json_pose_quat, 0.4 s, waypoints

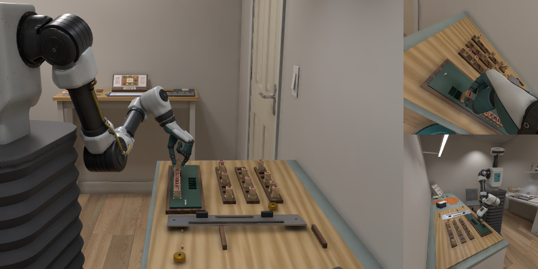R 438 -341 75, -14 12 -98, 23 -96 -15, 4, tips 15 34 124, 16 62 125, 6 44 63, -10 43 56, -22 41 51. Base. Camera -928 -672 546, 95 18 -26, 18 -98 1
{"arm": {"position": [0.438, -0.341, 0.075], "rotation": [0.070, -0.988, -0.122, 0.061], "gripper": 0.004, "thumb": [0.015, 0.034, 0.124], "index": [0.016, 0.062, 0.125], "middle": [0.006, 0.044, 0.063], "ring": [-0.010, 0.043, 0.056], "little": [-0.022, 0.041, 0.051]}, "base": [0.000, 0.000, 0.000]}

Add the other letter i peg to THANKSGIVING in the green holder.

{"arm": {"position": [0.435, -0.342, 0.070], "rotation": [0.051, -0.990, -0.115, 0.056], "gripper": 0.000, "thumb": [0.016, 0.046, 0.120], "index": [0.017, 0.051, 0.122], "middle": [0.006, 0.045, 0.063], "ring": [-0.011, 0.042, 0.056], "little": [-0.021, 0.041, 0.052]}}
